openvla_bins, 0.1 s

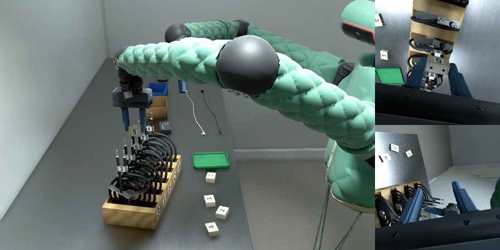R -16 -131 1334, 9 81 -58, 3 -58 -81, 52. L -161 6 1314, 3 91 42, -98 -6 20, 40. Camera 795, -2 -91 -42

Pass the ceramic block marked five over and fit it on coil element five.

128 128 128 128 128 128 121 128 127 128 128 128 128 0
